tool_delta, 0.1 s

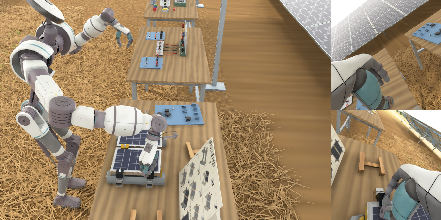R -53 1118 1089, 2 100 0, -51 2 -86, 0, tips 24 43 134, 27 72 135, 9 56 79. L -297 942 2273, 0 100 1, -100 0 3, 40, tips 21 -28 153, 33 -89 155, 9 -88 155. Base. Camera 1232, 1 56 83, 100 -2 0

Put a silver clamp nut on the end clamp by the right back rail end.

R499499502499499556499t501510495i502490495m500500500 L501500500500500500499t500500500i500500500 B500500500
